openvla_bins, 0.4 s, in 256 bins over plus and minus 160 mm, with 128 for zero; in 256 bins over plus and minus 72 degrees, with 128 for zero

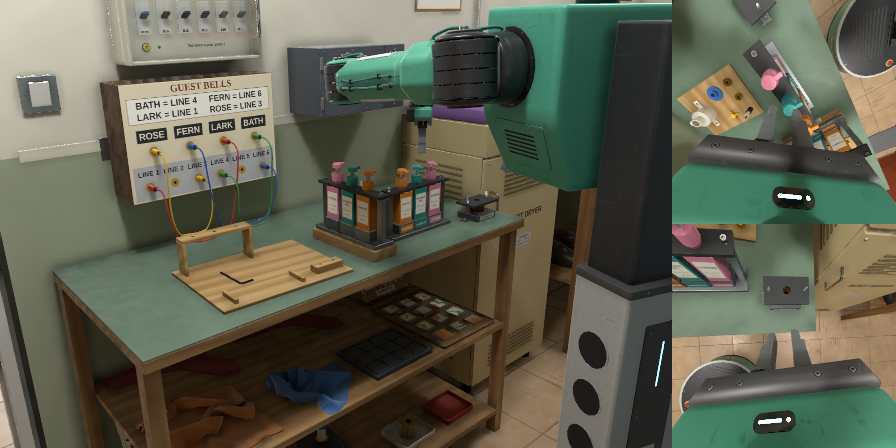R 493 -171 1702, -17 70 69, 67 -44 60, 22. L 246 -218 1701, 2 95 32, -9 32 -94, 22. Base. Camera 594, -2 -95 -32

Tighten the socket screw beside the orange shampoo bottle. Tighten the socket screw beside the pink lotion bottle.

97 123 140 128 82 84 50 113 131 116 127 66 107 50 128 128 128
